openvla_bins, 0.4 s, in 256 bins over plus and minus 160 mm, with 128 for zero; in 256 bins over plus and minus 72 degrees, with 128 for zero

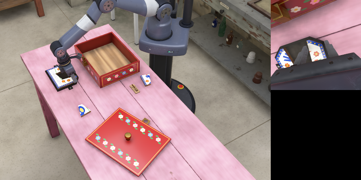R -349 -72 1926, 20 61 77, 48 62 -62, 53. Base. Camera 1363, -1 -70 -72

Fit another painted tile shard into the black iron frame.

137 128 99 114 90 112 127 128 128 128
